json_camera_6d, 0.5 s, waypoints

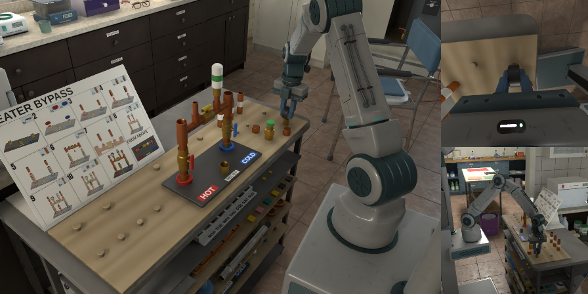R 236 -118 1290, -2 82 58, 80 36 -48, 22. Base. Camera 696, 2 -82 -58
{"arm": {"position": [0.236, -0.118, 1.290], "rotation": [0.597, -0.455, 0.660, 0.802, 0.358, -0.479], "gripper": 0.022}, "base": [0.000, 0.000, 0.000]}

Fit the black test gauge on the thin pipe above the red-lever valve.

{"arm": {"position": [0.198, -0.150, 1.138], "rotation": [0.597, -0.454, 0.661, 0.802, 0.358, -0.479], "gripper": 0.000}, "base": [0.000, 0.000, 0.000]}
